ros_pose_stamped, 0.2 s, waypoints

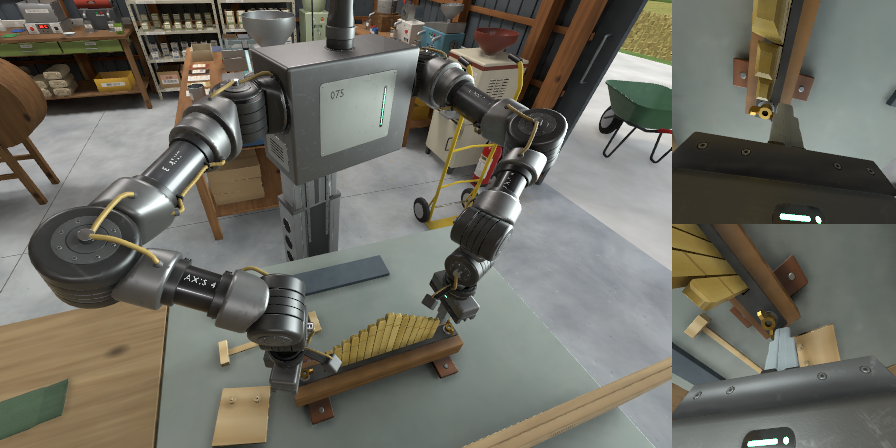R 433 -369 104, 0 0 -100, 77 -64 0, 0. L 513 2 103, 0 0 -100, -96 28 0, 0. Base. Camera 680 -451 769, -60 43 -67, 57 82 3
right_pose: {position: {x: 0.4330, y: -0.3687, z: 0.1036}, orientation: {x: 0.906, y: 0.424, z: 0.001, w: 0.001}}
right_gripper: {position: 0.0000}
left_pose: {position: {x: 0.5131, y: 0.0018, z: 0.1033}, orientation: {x: 0.598, y: -0.801, z: 0.002, w: 0.001}}
left_gripper: {position: 0.0000}
base: {forward: 0.0000, left: 0.0000, turn_left: 0.000}

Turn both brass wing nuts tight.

right_pose: {position: {x: 0.4129, y: -0.3511, z: 0.1034}, orientation: {x: 0.906, y: 0.424, z: 0.000, w: 0.001}}
right_gripper: {position: 0.0001}
left_pose: {position: {x: 0.5295, y: 0.0237, z: 0.1033}, orientation: {x: 0.599, y: -0.801, z: 0.000, w: 0.002}}
left_gripper: {position: 0.0003}
